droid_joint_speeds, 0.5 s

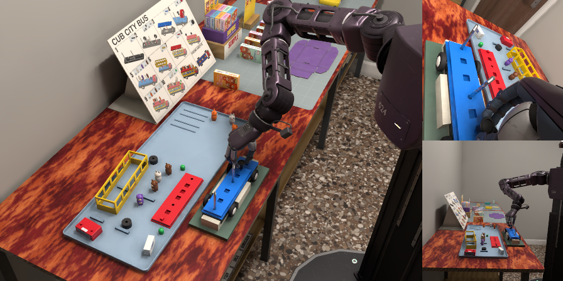R joints 65 66 -104 133 18 -64 85, 389 -192 85, -2 -1 -100, 100 5 -2, 16, tips 12 24 104, 20 52 105, 6 53 105, -8 35 50, -18 34 45. Torso joints 702. Base. Camera 717 696 987, -20 -73 -66, -97 26 0

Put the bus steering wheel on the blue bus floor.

[0.02, -0.03, 0.00, -0.02, 0.08, -0.04, -0.05, 0.99, 0.000, 0.000, 0.000, 0.000, 0.000, 0.000, 0.000, 0.000, 0.000, 0.000, 0.000, 0.000, 0.000, 0.000, 0.000, 0.000, 0.000, 0.000, 0.000]
